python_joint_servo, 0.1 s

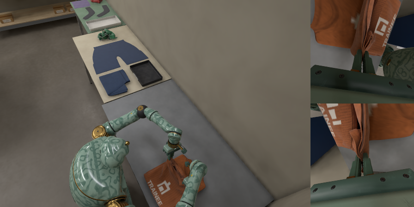R joints 139 34 -115 86 -110 130 75, 533 -249 1007, -20 -19 -96, 95 19 -23, 7. L joints 123 11 -86 79 -95 107 -39, 503 -40 1017, -16 -27 -95, -96 -20 22, 5. Torso joints 189. Base. Camera 201 -453 2193, 24 58 -78, 94 -34 4
right.servo_j([2.426, 0.599, -2.004, 1.498, -1.912, 2.274, 1.314])
right.gripper.move(0.007)
left.servo_j([2.145, 0.191, -1.506, 1.386, -1.651, 1.864, -0.687])
left.gripper.move(0.005)
torso.move(0.189)
base.move(0.000, 0.000, 0.000)

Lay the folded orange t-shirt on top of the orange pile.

right.servo_j([2.399, 0.568, -2.011, 1.440, -1.913, 2.264, 1.293])
right.gripper.move(0.004)
left.servo_j([2.132, 0.181, -1.526, 1.331, -1.652, 1.869, -0.739])
left.gripper.move(0.004)
